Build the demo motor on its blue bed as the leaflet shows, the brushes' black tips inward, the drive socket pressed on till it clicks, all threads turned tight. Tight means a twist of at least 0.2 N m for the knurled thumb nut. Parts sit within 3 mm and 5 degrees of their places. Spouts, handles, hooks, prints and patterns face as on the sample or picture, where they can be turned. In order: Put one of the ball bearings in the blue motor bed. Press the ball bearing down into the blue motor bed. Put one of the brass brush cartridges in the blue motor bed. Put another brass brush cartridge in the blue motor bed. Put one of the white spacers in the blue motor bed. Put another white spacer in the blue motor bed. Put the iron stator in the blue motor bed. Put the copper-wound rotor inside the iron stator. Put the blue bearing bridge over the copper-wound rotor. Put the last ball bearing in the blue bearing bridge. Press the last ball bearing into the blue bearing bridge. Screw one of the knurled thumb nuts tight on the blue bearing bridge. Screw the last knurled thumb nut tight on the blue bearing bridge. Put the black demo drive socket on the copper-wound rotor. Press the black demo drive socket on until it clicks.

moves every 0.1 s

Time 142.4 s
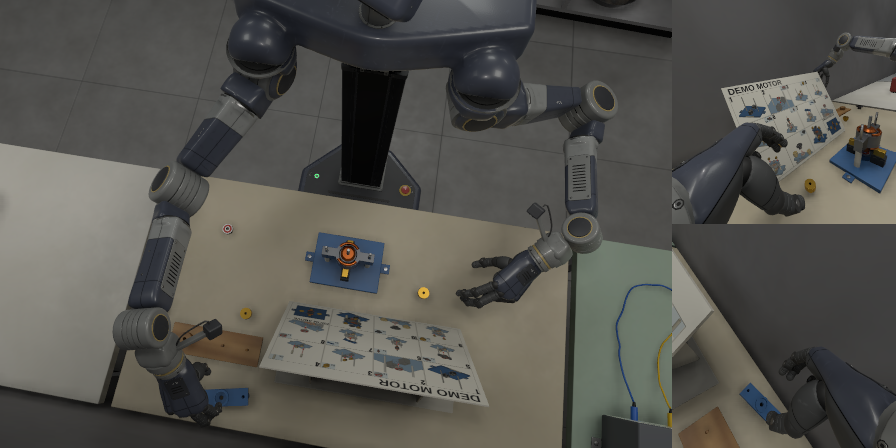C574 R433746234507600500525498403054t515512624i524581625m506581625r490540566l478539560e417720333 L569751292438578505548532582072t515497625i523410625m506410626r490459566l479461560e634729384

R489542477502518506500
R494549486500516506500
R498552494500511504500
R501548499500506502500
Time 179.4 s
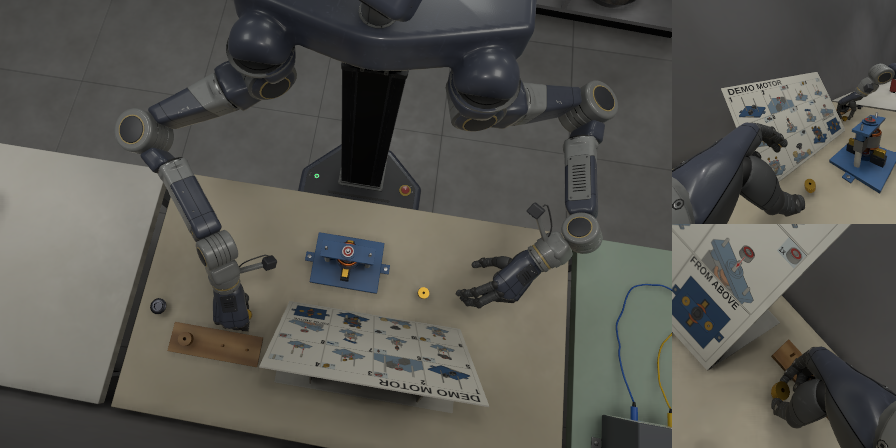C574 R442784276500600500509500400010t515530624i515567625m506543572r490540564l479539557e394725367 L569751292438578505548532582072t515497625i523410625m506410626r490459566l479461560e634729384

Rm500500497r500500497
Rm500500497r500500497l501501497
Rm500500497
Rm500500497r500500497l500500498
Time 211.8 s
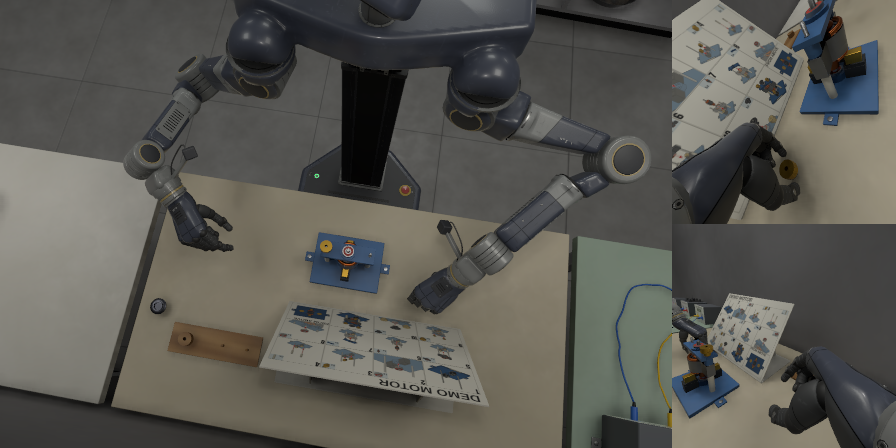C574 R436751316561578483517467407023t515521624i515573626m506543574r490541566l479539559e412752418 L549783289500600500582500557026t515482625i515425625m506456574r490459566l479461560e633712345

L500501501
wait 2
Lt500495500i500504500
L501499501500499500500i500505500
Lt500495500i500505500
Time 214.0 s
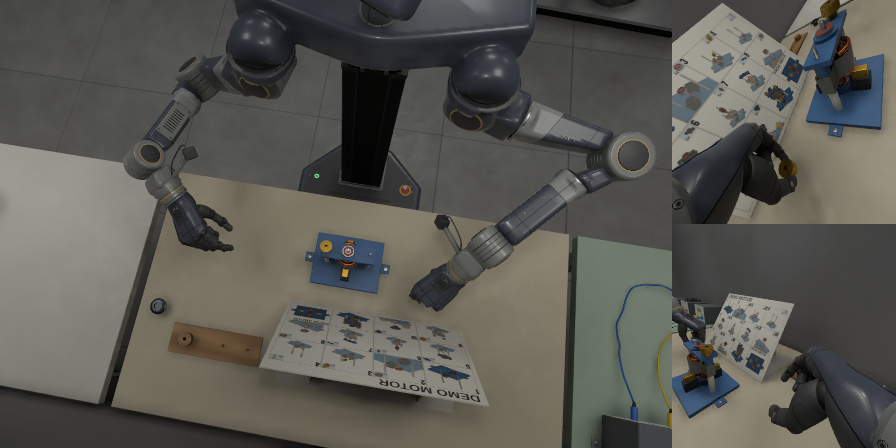C574 R436751316561578483517467407023t515521624i515573626m506543574r490541566l479539559e412752418 L547774290500600500578500562011t515471624i515435625m507456565r490459558l479460553e634709345

L475457514500491500500m500500497l500499498e494480484
L470458516500490500500e490478477
L468460516500490500500m500499498r499499499l500499499e484478470
L467461517500490500500
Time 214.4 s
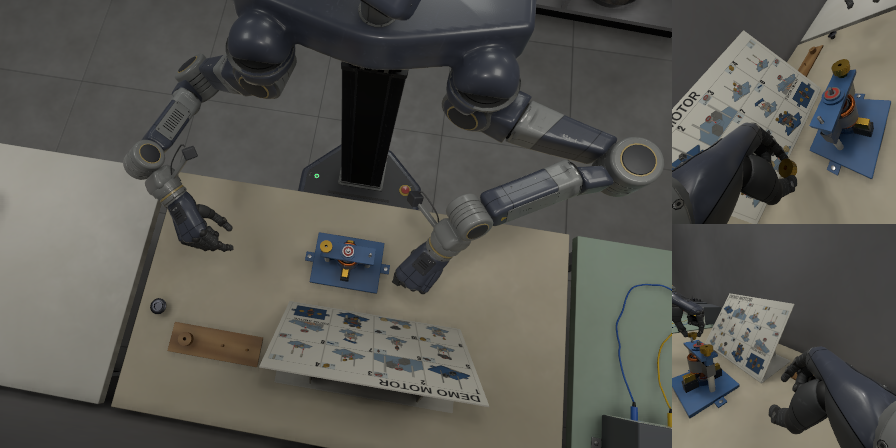C574 R436751316561578483517467407023t515521624i515573626m506543574r490541566l479539559e411752418 L534756297500600500568500573011t515471624i515435625m507455563r490458556l478459551e630700336

L466462518500489500500
L465465519501489500500e466472460
L465473519501488501500e458476460
L468484517500487501500e454494460
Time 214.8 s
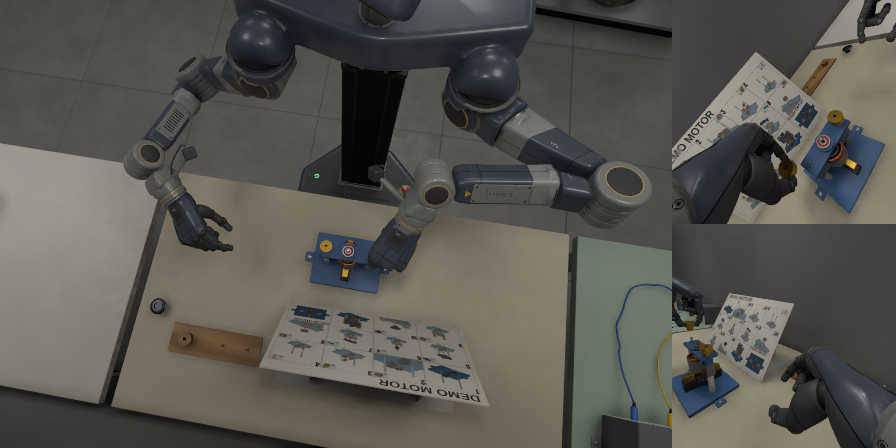C574 R436751316561578483517467407023t515521624i515573626m506543574r490541566l479539559e411752418 L519742305500600500555500584011t515471624i515435625m507455562r490458556l478459551e615689319

L481500510500491500500e468507472
L495512504e487509489
L502510501
R502499501
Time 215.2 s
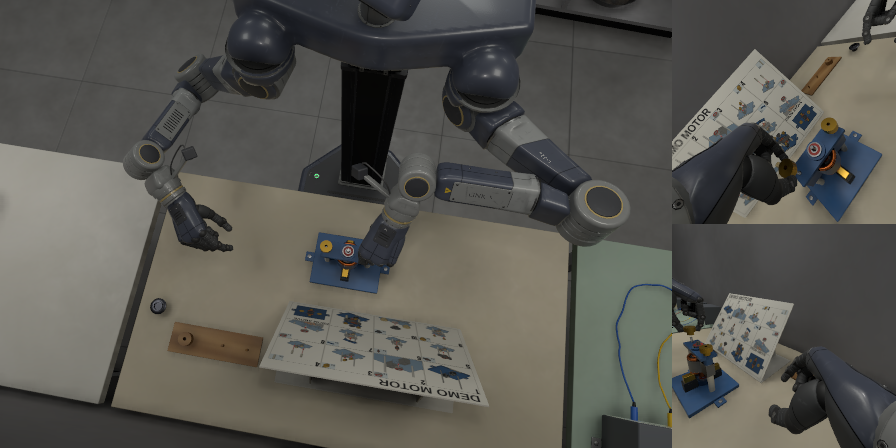C574 R436751316561578483517467407023t515521624i515573626m506543574r490541566l479539559e412752418 L515745306500600501550499587011t515471624i515435625m507455562r490458556l478459551e606692312

hold
hold
L500502501
L500504501499499501500
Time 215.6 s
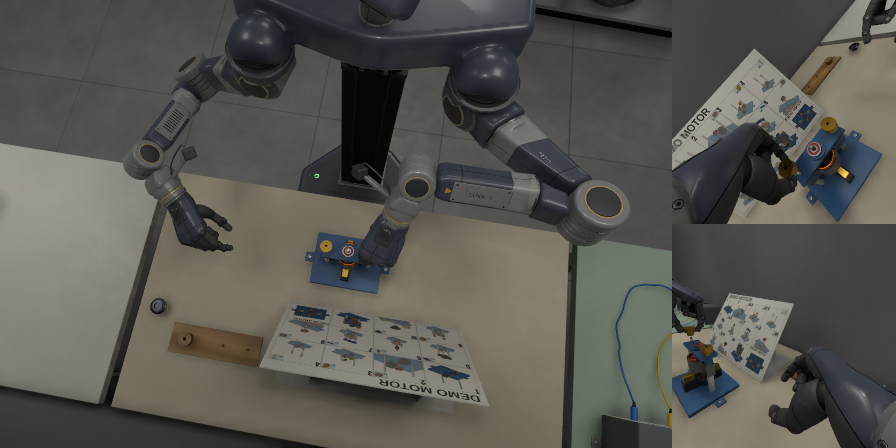C574 R435751316561578483517467407023t515521624i515573626m506543574r490541566l479539559e412752418 L515746306500600500550500587011t515471624i515435625m507455562r490458556l478459551e606692312

L500505502
L501504502
L501503501
L501503501
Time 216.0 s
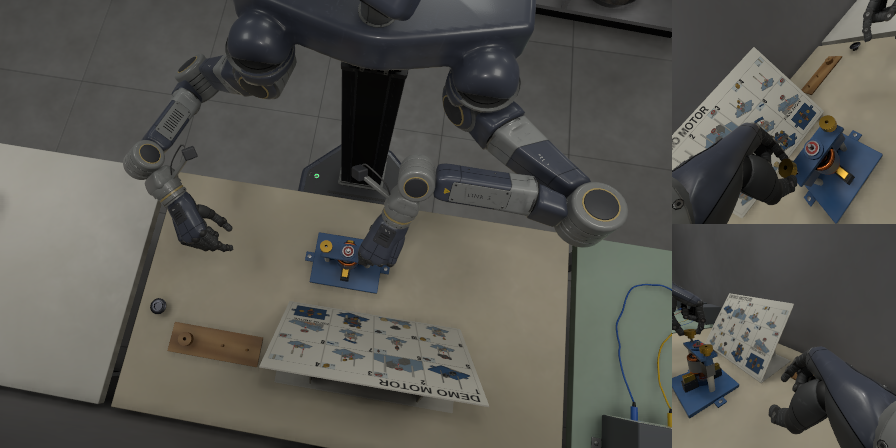C574 R436751316561578483517467407023t515521624i515573626m506543574r490541566l479539559e412752418 L515748306499600500550501587011t515471624i515435625m507455562r490458556l478459551e606693311

L501502501
hold
hold
hold
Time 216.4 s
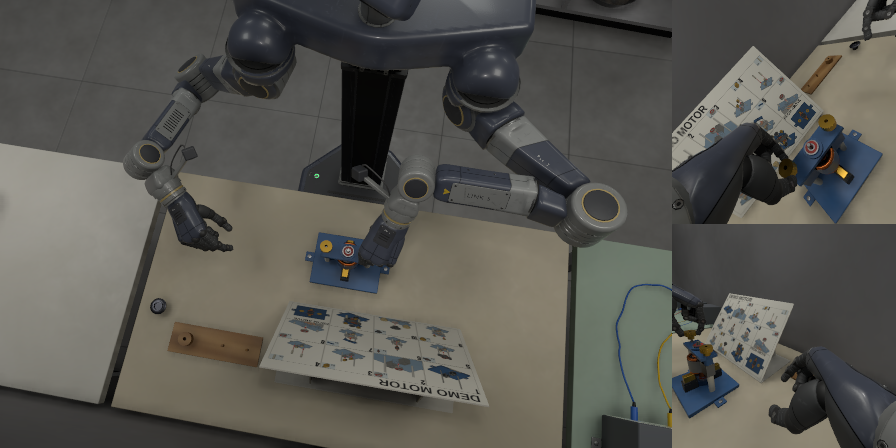C574 R436751316561578483517467407023t515521624i515573626m506543574r490541566l479539559e412752418 L515749306499600500550501587011t515471624i515435625m507455562r490458556l478459551e606694311

Lt500486496r500499500
hold
hold
hold
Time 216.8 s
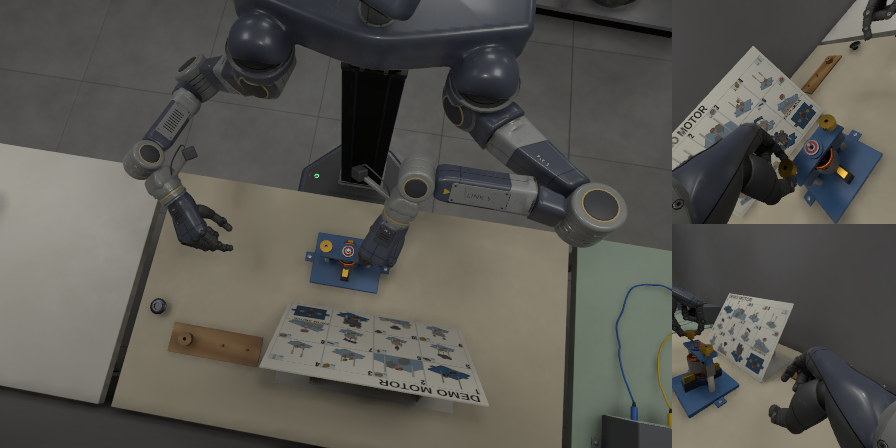C574 R436751316561578483517467407023t515521624i515573626m506543574r490541566l479539559e412752418 L515749306499600500550501587011t514471624i515435625m507455562r490457556l478459551e606694311

L502502501
L502504501500500501500
L501505501
L501505501
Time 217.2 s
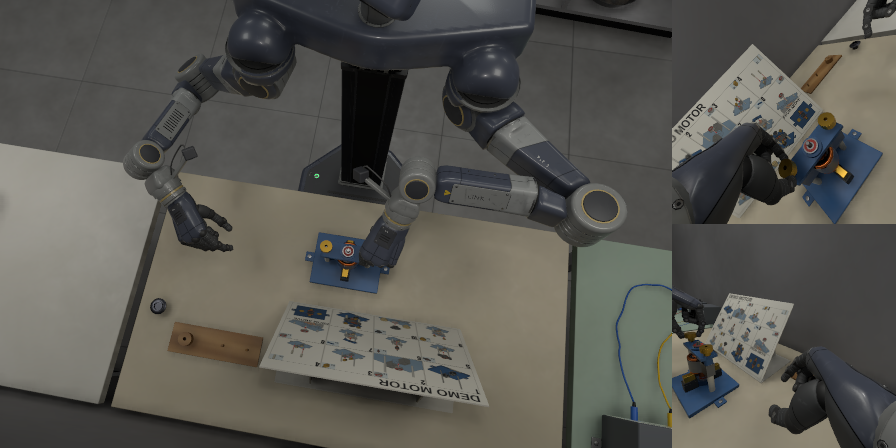C574 R436751316561578483517467407023t515521624i515573626m506543574r490541566l479539559e412752418 L515750306498600500550501587011t515471624i515435625m507455562r490457556l478459551e607695312

hold
hold
L500501499t501489497i502511497
L499500496t500496499i501504499
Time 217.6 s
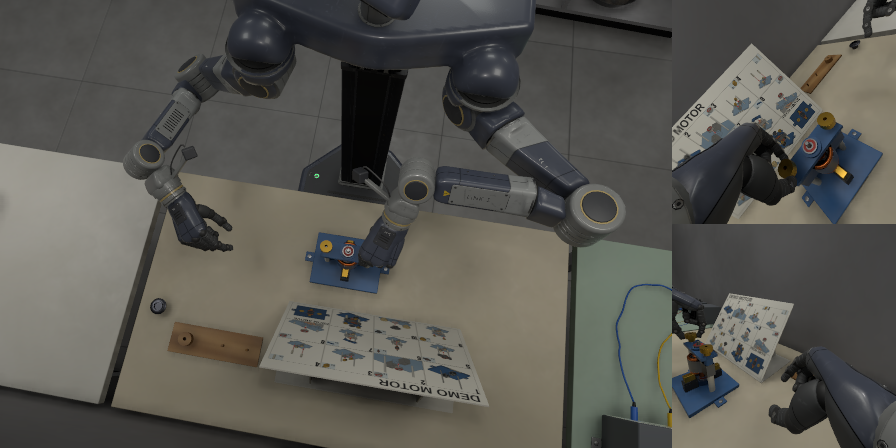C574 R436751316561578483517467407023t515521624i515573626m506543574r490541566l479539559e412752418 L515751306498600500550501587012t515472624i515436625m507455562r490457556l478459551e607696311

L498500495t500501500i500499500
L498500495t500501500i500496500
L498500494t500500499i500495500
L497500494t500500499i500494500
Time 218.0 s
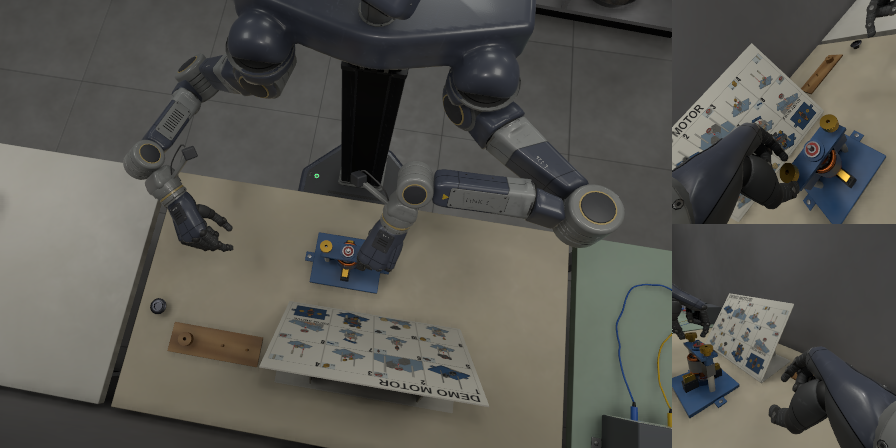C574 R436751316561578483517467407023t515521624i515573626m506543574r490541566l479539559e411752417 L514751304499600500550500587022t515481625i515432625m507455562r490457556l478459551e606696311

L497500494t500506499i500489500m500501505r500501502l500500503
L498500494t500508499i499487500m500501506r500502506l500501503
L501500491m500500507r500502506l501502506
L504499488t500503500i500496500m500500506r500500502l501501503e508497505
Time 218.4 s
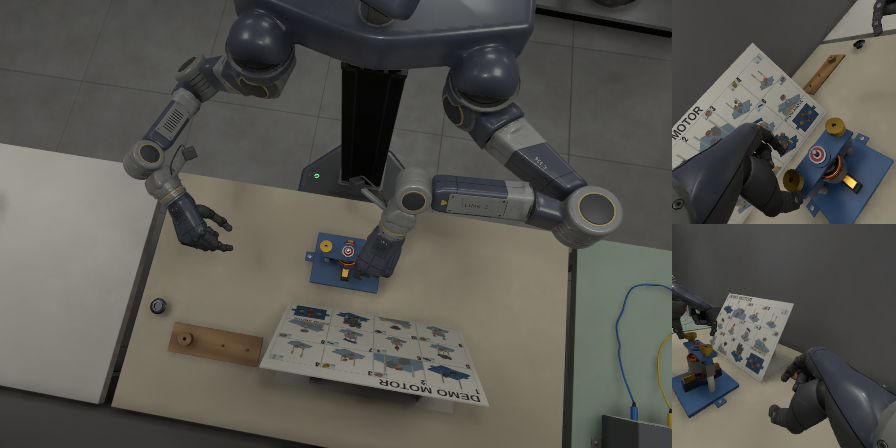C574 R436751316561578483517467407023t515521624i515573626m506543574r490541566l479539559e411752417 L514751302499600500550501587039t515492624i515420625m507456568r490459561l478460555e606696311

L503499487t500499500m500500505r500501503l500500503
L499499487t499495500r500501503l500500502
L493499489t500492500m500500502
L488499493t502490500r500500502
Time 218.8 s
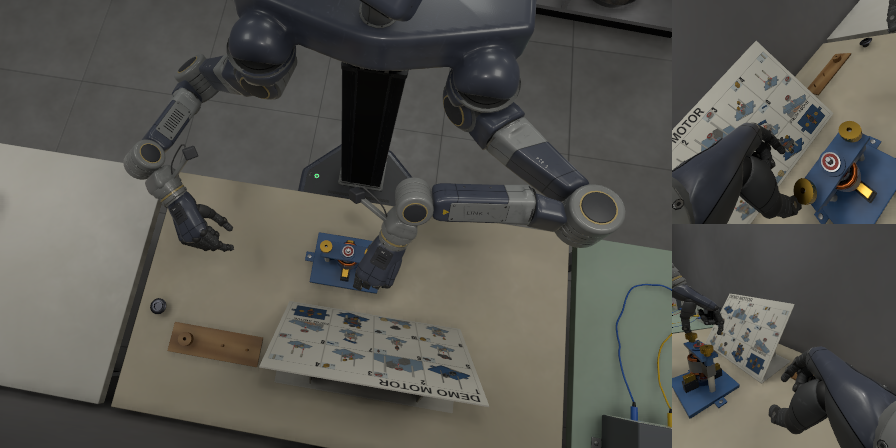C574 R436751316561578483517467407023t515521624i515573626m506543574r490541566l479539559e411752417 L513751296499600500550501587043t510495623i515419625m507456574r490460565l478460558e606696311

L486499500t505488501l501500501
L486499506t508489501
L488499512t510492501
L491499516t515495501l500501501
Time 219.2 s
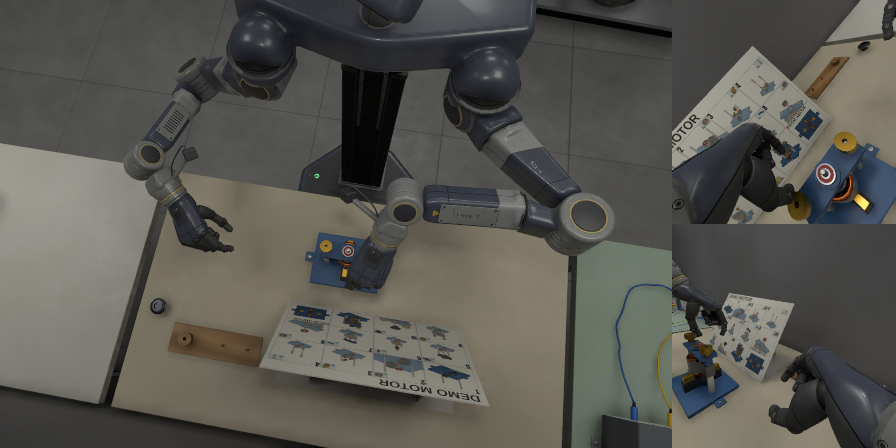C574 R436751315561578483517467407023t515521624i515573626m506543574r490541566l479539559e411752417 L509751297498600500550501587024t509477623i515419625m507456574r490460566l479460559e602696308

L498500518t514503501
L505501516t510510501
L512501511t504513501e509498505
L515501505t499513501e513496508
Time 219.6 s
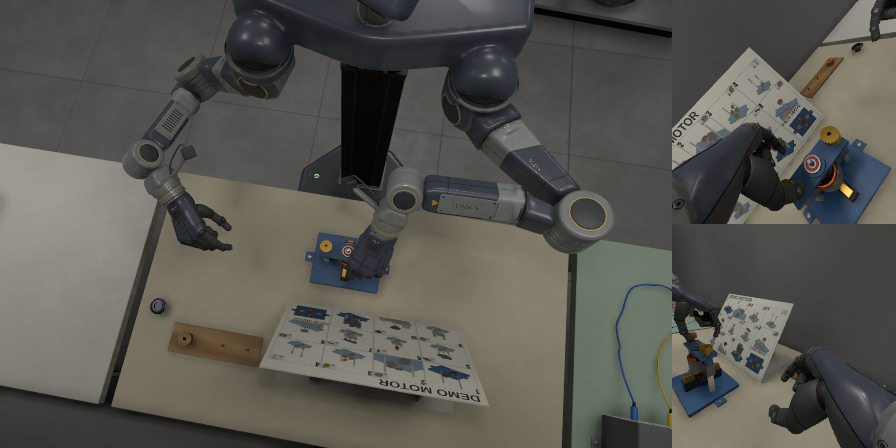C574 R435751316561578483517467407023t515521624i515573626m506543574r490541566l479539559e411752418 L511751302498600500550501587031t525484624i515419625m507456574r490460566l479461560e602696308

L514500498t496509501e514498509
L511500492t494506500e514501508
L507499488t492502500
L502500487t491497500
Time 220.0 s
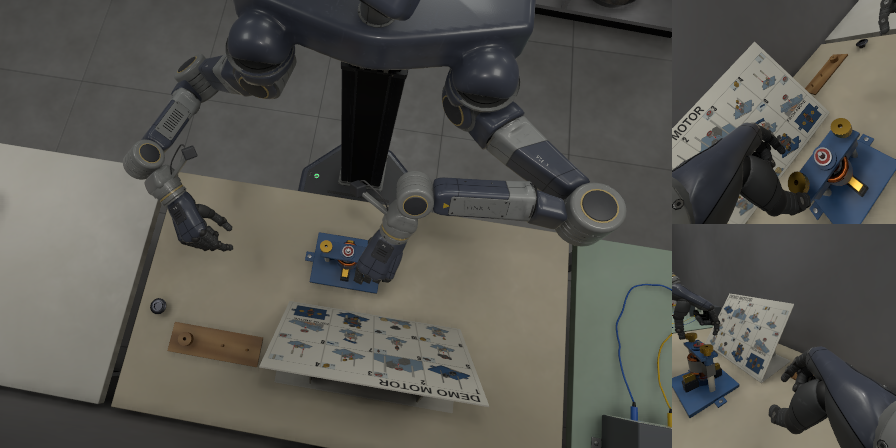C574 R436751316561578483517467407023t515521624i515573626m506543574r490541566l479539559e411752418 L514751300498600500550501587045t523498624i515419625m507456574r490460566l479461560e607695312

L496500488t489492500
L491499491t492487500
L487499496t497485500
L486499502t503485500
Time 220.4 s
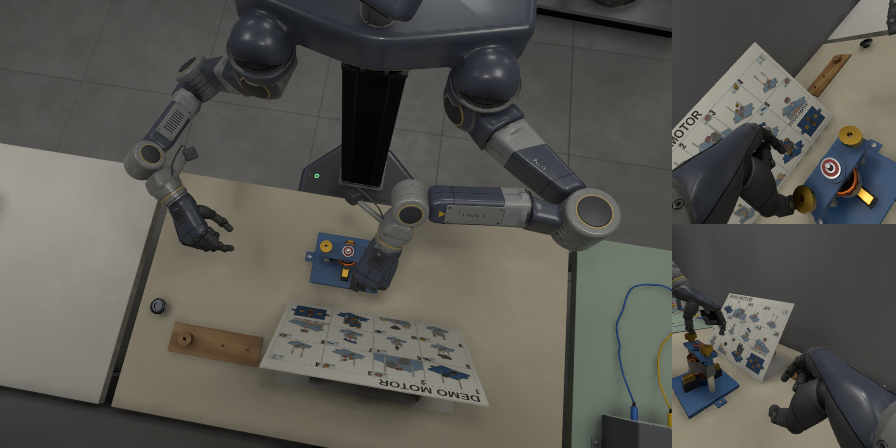C574 R436751315561578483517467407023t515521624i515573626m506543574r490541566l479539559e411752417 L512751296499600500550501587041t505493623i515419625m507456574r490460566l479461560e604696310

L487499509t508488501
L491499514t511492501
L496500517t512499501
L502501517t513507502
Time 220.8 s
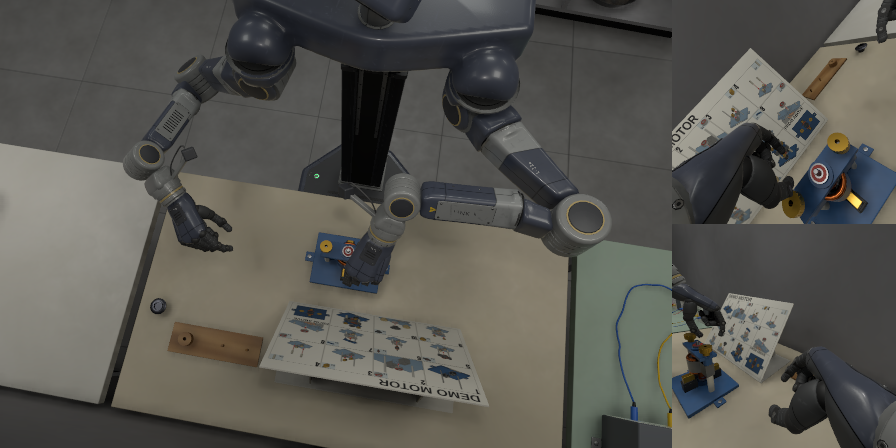C574 R435751315561578483517467407023t515521624i515573626m506543574r490541566l479539559e411752418 L508751298498600500550501587019t511471622i515419625m507456574r490460566l479461560e601696308

L509501514t510514502
L514502510t505518503e511497507
L516502502t498520502e515497509
L515501495t494517501e515501509
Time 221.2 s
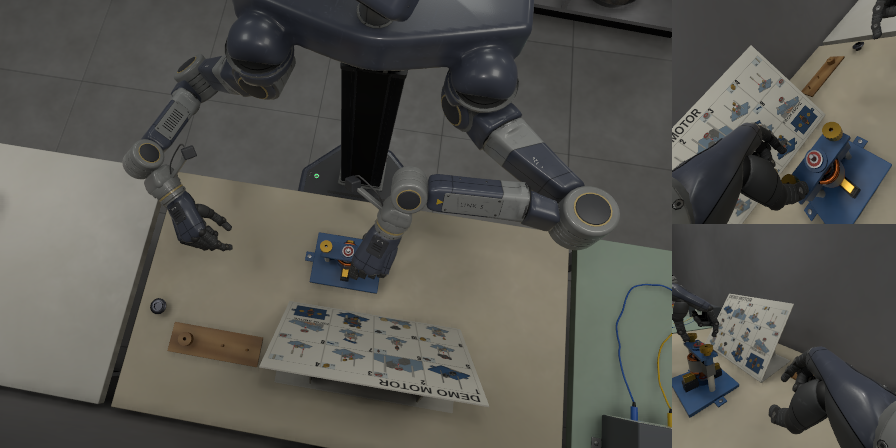C574 R435751316561577483517467407023t515521624i515573626m506543574r490541566l479539559e411752418 L512751302498600500550501587033t527485625i515419625m507456574r490460566l479461560e604695310

L510500490t493511500
L505500487t491503499
L498500488t491497499
L492500491t492492500
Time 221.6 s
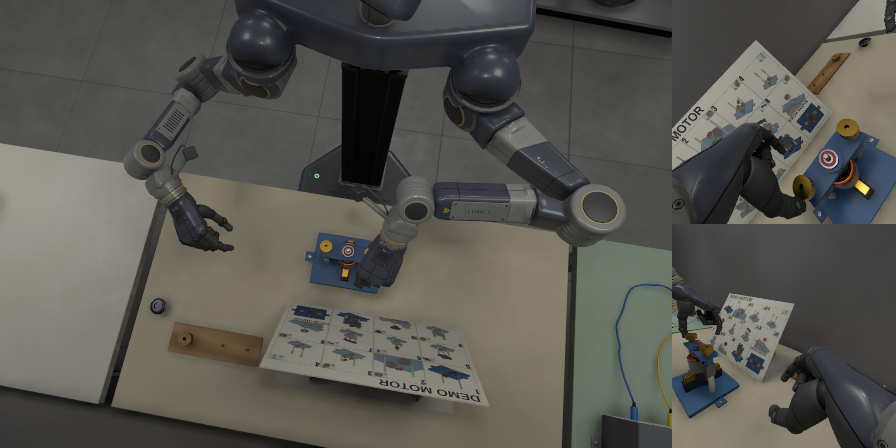C574 R436751316561578483517467407023t515521624i515573626m506543574r490541566l479539559e411752417 L514751297499600500549501587046t513499624i515419625m507456574r490460566l479461560e607696312

L488499495t496490500
L486499500t501489500
L486499506t506487501
L488499512t511488501
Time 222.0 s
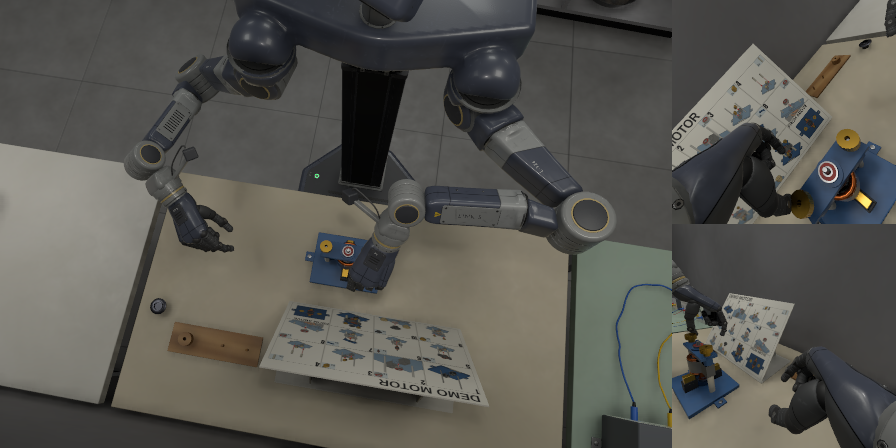C574 R436751315561578483517467407023t515521624i515573626m506543574r490541566l479539559e411752417 L510751296499600500550501587034t501487622i515419625m507456574r490460566l479461560e602696309

L493499516t514492502e492497496
L498500519t515499502e496496498
L504501518t515508502
L510502515t513516503
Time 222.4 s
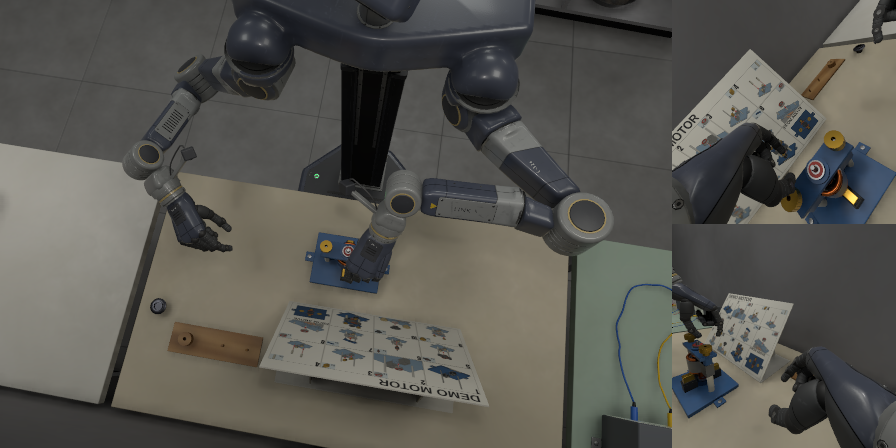C574 R435751316561578483517467407023t515521624i515573626m506543574r490541566l479539559e412752418 L509750300498600499550501587016t519469622i515419625m507456574r490460566l479461560e601695308

L515503508t507522503
L516502500t499525502
L514502492t495520501
L508501488t494512500
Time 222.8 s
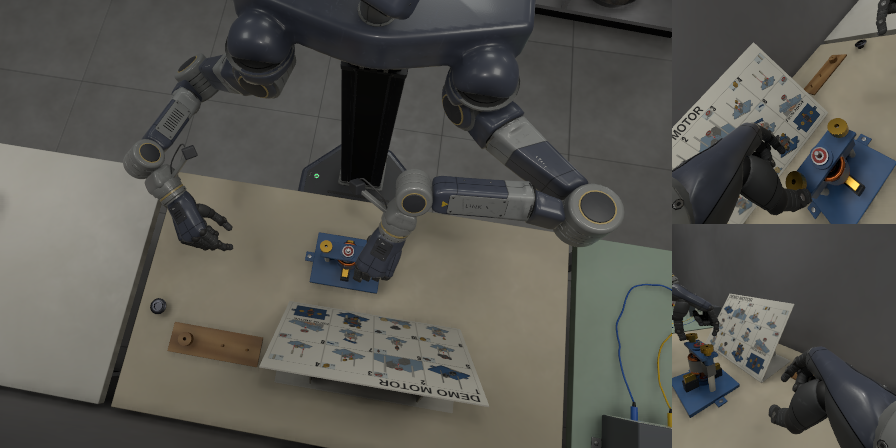C574 R436751316561578483517467407023t515521624i515573626m506543574r490541566l479539559e411752418 L514751300498600500549501587045t525497624i515419625m507456574r490460566l479461560e606696311

L501500487t492503500
L494500489t491496500
L489499494t490490500
L487499497t494486500
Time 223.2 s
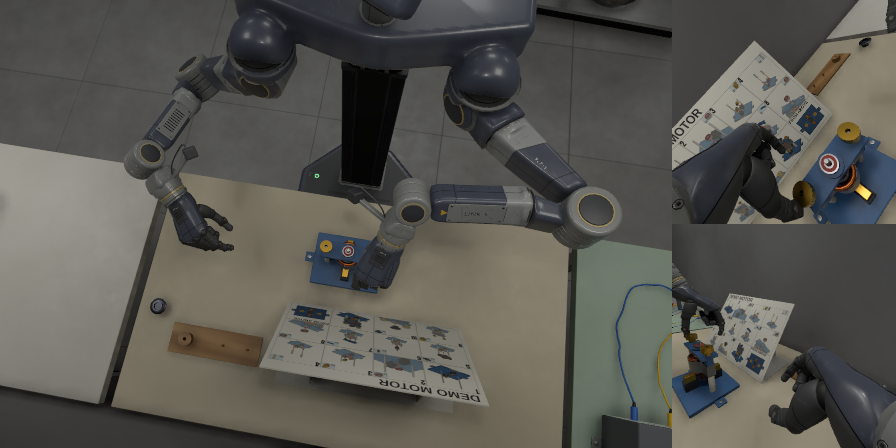C574 R436751316561578483517467407023t515521624i515573626m506543574r490541566l479539559e411752417 L512751296499600500550500587049t508501623i515419625m507456574r490460566l479461560e605697310

L486499502t501484500e486496492
L487499508t508484501
L490499514t514486501
L494499518t515491501
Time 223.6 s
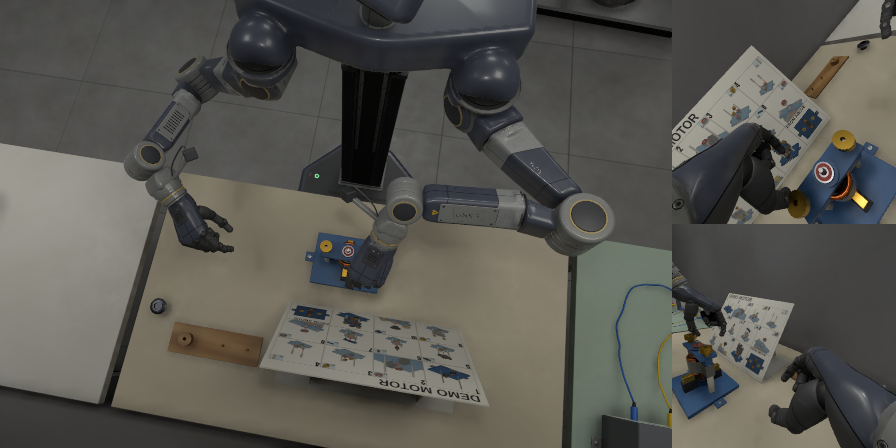C574 R436751315561578483517467407023t515521624i515573626m506543574r490541566l479539559e411752417 L510751297499600499550501587029t501482622i515419625m507456574r490460566l479461560e601696308

L500500519t519499502
L507500517t513508503
L513501511t508515503
L515501503t501521503
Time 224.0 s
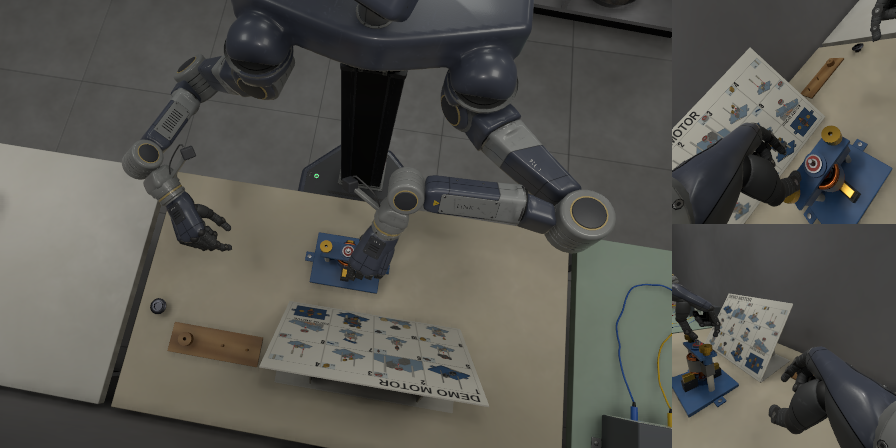C574 R435751316561577483516467407023t515521624i515573626m506543574r490541566l479539559e411752418 L511751302498600500550501587020t526473623i515419625m507456574r490460566l479461560e603696309

L515502496t494523502
L512502490t492519501
L506501486t487510500
L498501486t489501500e499497499
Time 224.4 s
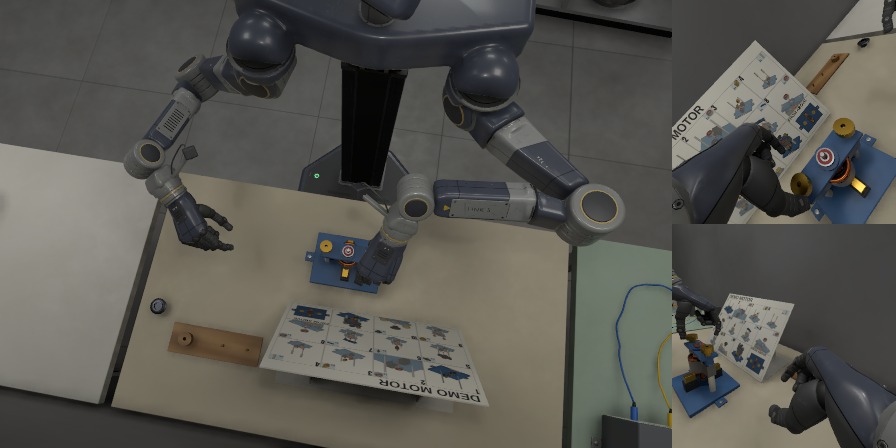C574 R436751316561578483517467407023t515521624i515573626m506543574r490541566l479539559e411752417 L514751298498600500549500587048t519501624i515419625m507456574r490460566l479461560e607697312

L492500490t489494500e492497495
L488499495t494490500
L486499502t500488500
L487499507t506487501
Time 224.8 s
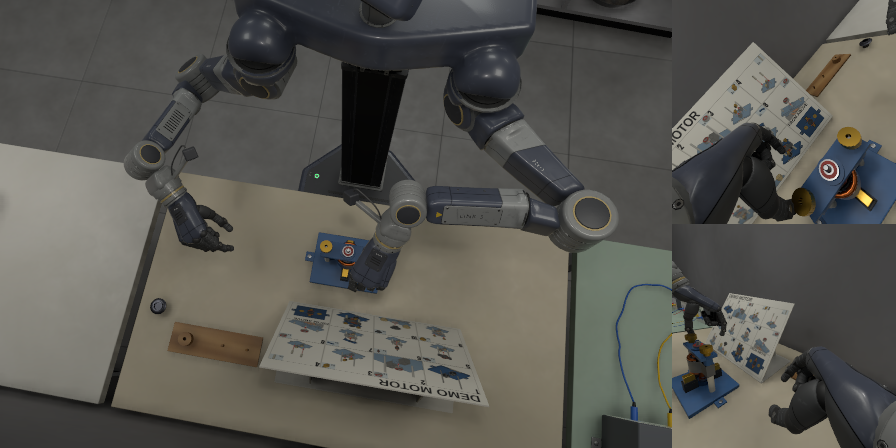C574 R436751315561578483517467407023t515521624i515573626m506543574r490541566l479539559e412752417 L511752296499600500550501587043t501496622i515419625m507456574r490460566l479461560e603696309

L490499512t512487502
L493499516t515489502
L497499518t517492502
L501500518t518497502
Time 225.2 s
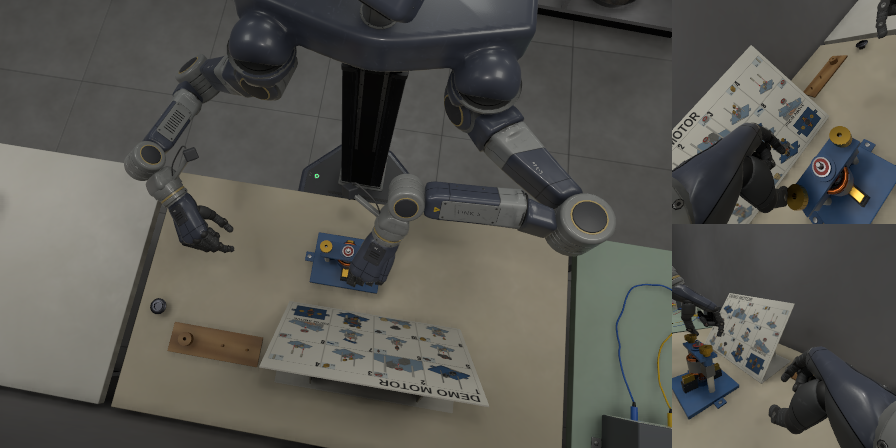C574 R436751315561578483517467407023t515521624i515573626m506543574r490541566l479539559e412752418 L511751299499600499550501587024t499477621i515419625m507456574r490460566l479461560e602696308

L504500515
L506500511t518508503e508498505
L503500510t517514503
Lt517517503
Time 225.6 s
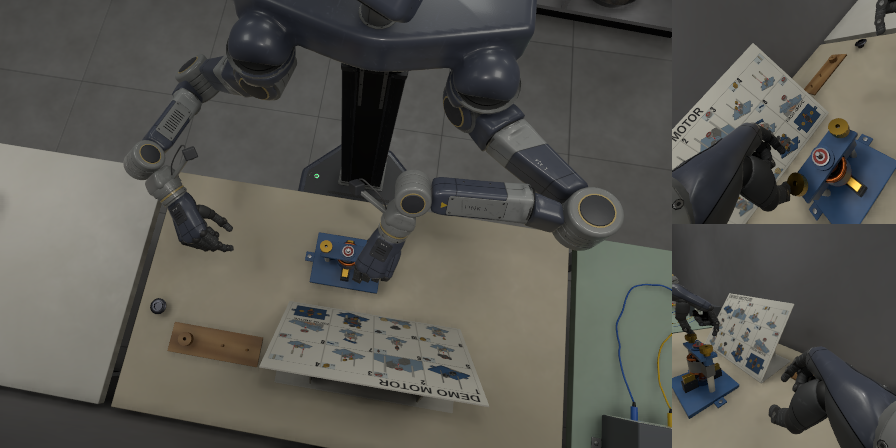C574 R436751316561578483517467407023t515521624i515573626m506543574r490541566l479539559e412752418 L514751300499600499550501587027t504480623i515419625m507456574r490460566l479461560e605695311

L498501507t517516502
Lt517508501
Lt510501501
hold
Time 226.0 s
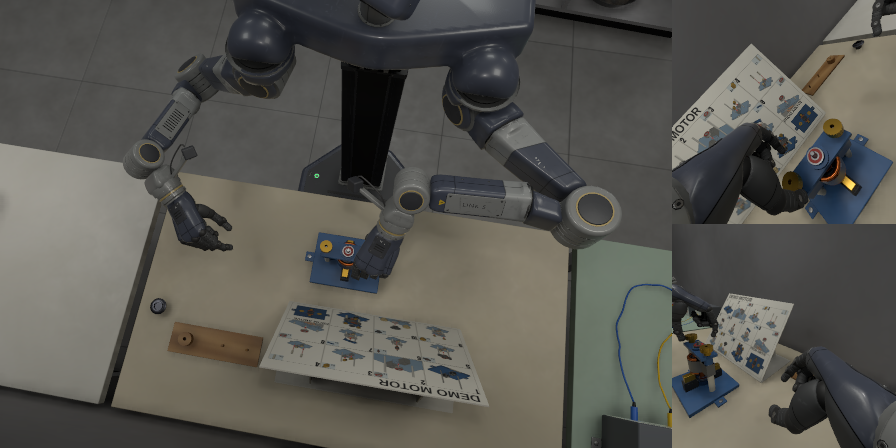C574 R435751316561578483517467407023t515521624i515573626m506543574r490541566l479539559e411752418 L513751302498600500550501587041t522493625i515419625m507456574r490460566l479461560e605696310

L503500497t500497500
L507500493t498496500
L505500489t495494500
L501500487t493492500
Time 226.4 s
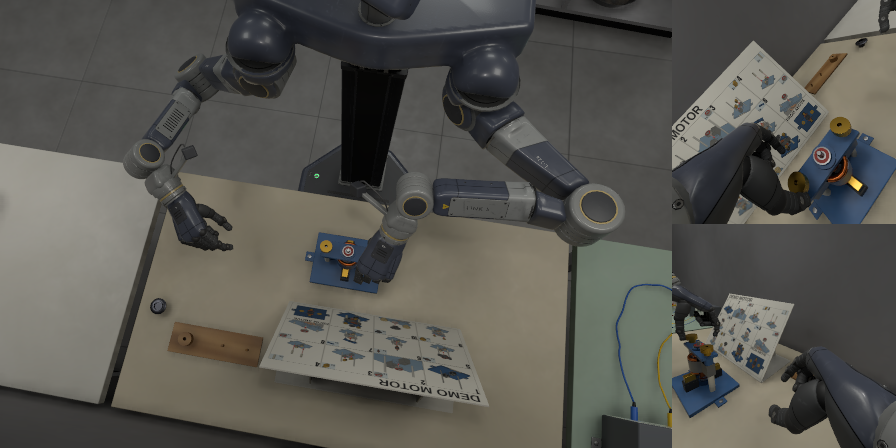C574 R436751316561578483517467407023t515521624i515573626m506543574r490541566l479539559e411752418 L514752299499600500550500587046t522499624i515419625m507456574r490460566l479461560e607696311

L495500487t492488500
L490500490t494483500
L486499496t498480500
L485499502t505479500
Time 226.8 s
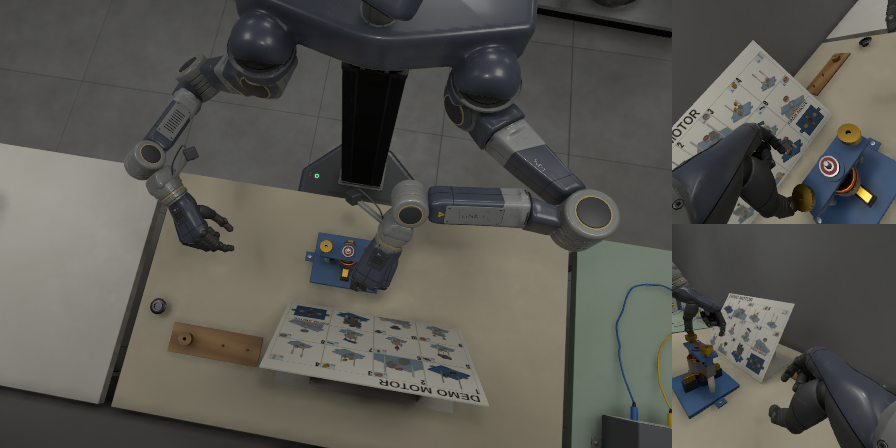C574 R436751315561578483517467407023t515521624i515573626m506543574r490541566l479539559e411752417 L512752296499600500550500587042t506495623i515419625m507456574r490460566l479461560e604697310

L486498509t510481500e487498492
L490499515t513488500e490495494
L498499517t512498500e495497498
L505500516t509507501
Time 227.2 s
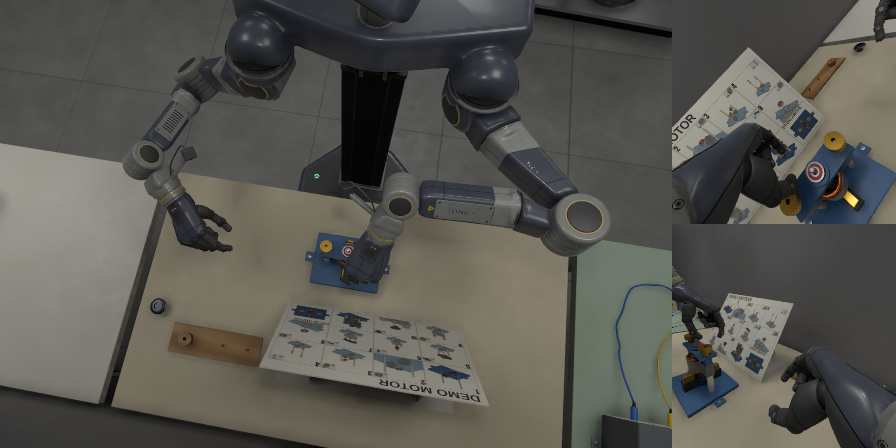C574 R435751316561577483517467407023t515521624i515573626m506543574r490541566l479539559e411752418 L508751300499600500550501587018t518471622i515419625m507456574r490460566l479461560e600696308

L511500511t504511502
L515501505t500514502
L516502500t495518502
L515502497t491523503
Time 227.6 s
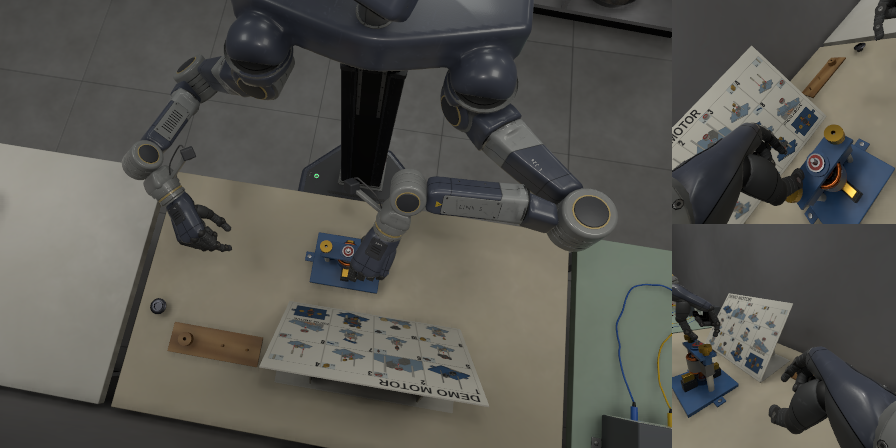C574 R435752316561577483516467407023t515521624i515573626m506543574r490541566l479539559e411752418 L511751301497600500549501587017t531470621i515419625m507456574r490460566l479461560e604696310

L514502498t489527503
Lt484530502
Lt481531501
Lt478532500
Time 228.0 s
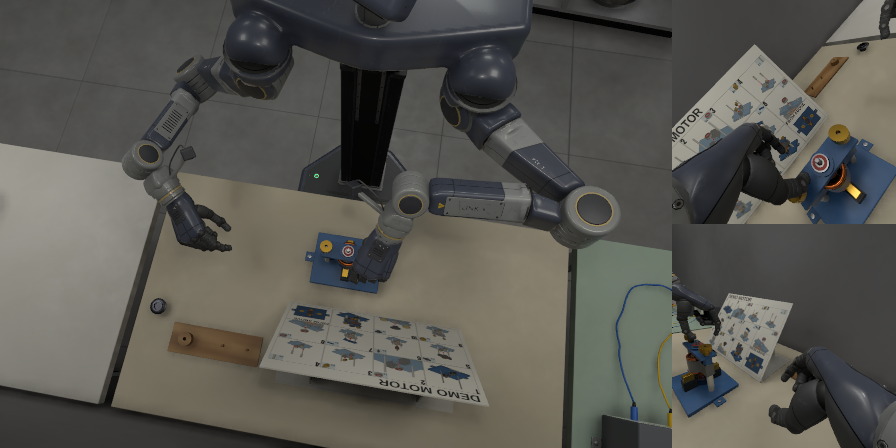C574 R435752316561577483517467407023t515521624i515573626m506543574r490541566l479539559e411752418 L512751300497600500548502587027t535479623i515419625m507456574r490460566l479461560e606696311

Lt475532499
Lt473529498
Lt471528497
Lt477511496
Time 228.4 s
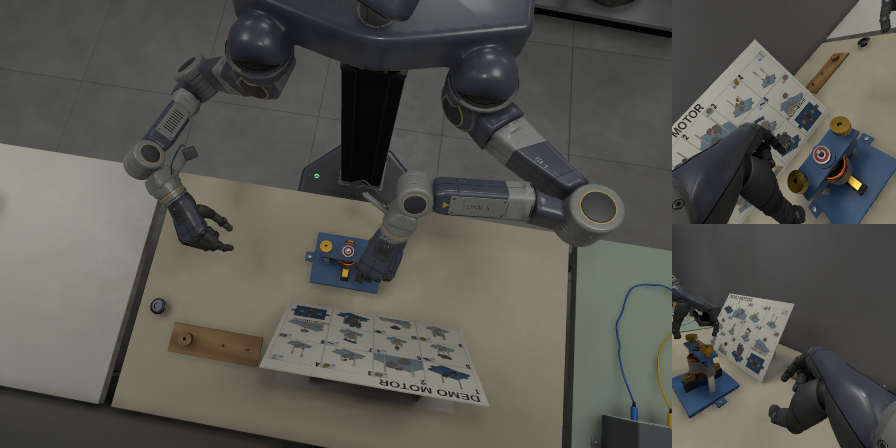C574 R436751316561578483517467407023t515521624i515573626m506543574r490541566l479539559e411752418 L515752300498600500549501587056t508509621i515419625m507456574r490460566l479461560e607696312

Lt500486501
Lt508480503
Lt509482503
Lt505491501
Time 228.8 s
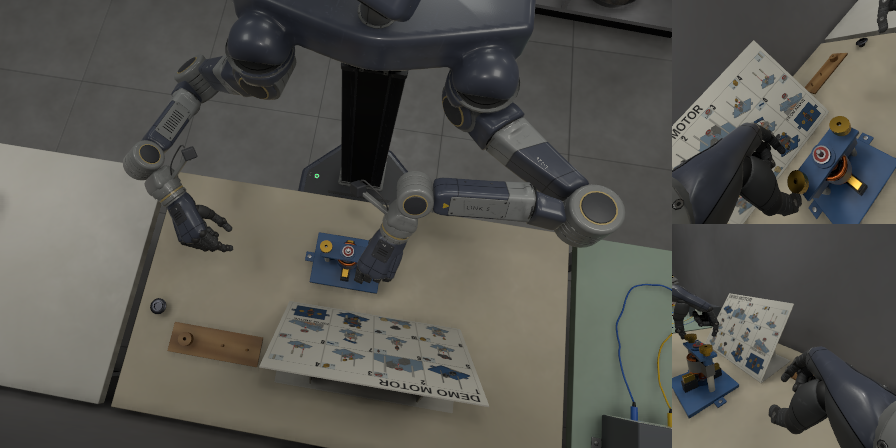C574 R435751316561578483517467407023t515521624i515573626m506543574r490541566l479539559e411752417 L514752300499600500549501587040t512492624i515419625m507456574r490460566l479461560e607696312

hold
L495499500t503501500i500505500
L478500499t502502500e475499484
L467498499i500505500e464498479
